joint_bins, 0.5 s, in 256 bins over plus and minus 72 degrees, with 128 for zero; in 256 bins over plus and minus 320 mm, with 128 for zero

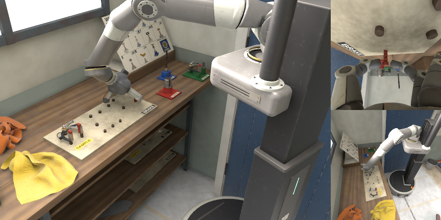R joints -52 75 -22 76 -35 68 29, 577 192 46, 9 -68 -72, 100 9 3, 22, tips 0 -24 158, 30 125 157, 0 22 160, -30 124 157. Torso joints 911. Base. Camera -490 849 768, 66 -52 -54, -61 -80 2

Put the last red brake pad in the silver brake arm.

162 102 152 158 155 77 116 38 128 128 128 128 128 128 128 128 128 128 128 128 128 128 128 128
